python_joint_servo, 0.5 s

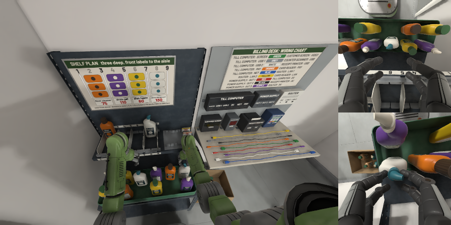R joints -3 7 24 55 145 111 62, 508 -174 829, -7 1 -100, 9 100 0, 24, tips 18 -21 146, 18 19 147, -18 22 146, -18 -18 147. L joints 0 -4 27 98 114 154 24, 477 198 992, 10 0 -99, 0 100 0, 52, tips 18 34 146, 18 -34 147, -18 -35 146, -18 35 147. Torso joints 837. Base. Camera 118 -9 1692, 75 -8 -65, -11 -99 0
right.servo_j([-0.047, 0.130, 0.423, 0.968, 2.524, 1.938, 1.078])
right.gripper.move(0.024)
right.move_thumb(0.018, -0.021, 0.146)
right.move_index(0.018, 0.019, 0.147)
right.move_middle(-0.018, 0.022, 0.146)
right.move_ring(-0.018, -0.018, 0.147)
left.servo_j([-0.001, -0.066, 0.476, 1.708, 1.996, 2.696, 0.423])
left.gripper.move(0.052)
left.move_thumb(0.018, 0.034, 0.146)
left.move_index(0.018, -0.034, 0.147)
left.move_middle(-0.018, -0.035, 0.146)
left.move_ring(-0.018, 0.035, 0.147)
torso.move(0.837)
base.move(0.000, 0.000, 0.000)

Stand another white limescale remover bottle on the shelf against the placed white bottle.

right.servo_j([-0.047, 0.129, 0.424, 0.970, 2.523, 1.939, 1.078])
right.gripper.move(0.026)
right.move_thumb(0.018, -0.022, 0.146)
right.move_index(0.018, 0.021, 0.147)
right.move_middle(-0.018, 0.014, 0.147)
right.move_ring(-0.018, -0.009, 0.147)
left.gripper.move(0.053)
left.move_middle(-0.018, -0.034, 0.146)
left.move_ring(-0.018, 0.034, 0.147)
